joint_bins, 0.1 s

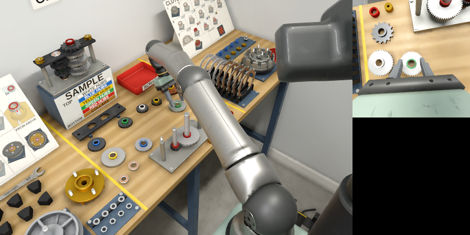R joints 23 70 -5 39 -6 99 -21, 583 -297 35, -50 4 -87, 8 100 0, 46. Torso joints 547. Base. Camera -32 361 816, 49 -52 -70, -75 -66 -3

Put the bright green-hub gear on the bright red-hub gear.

128 128 128 128 128 127 128 108 128 128 128 128
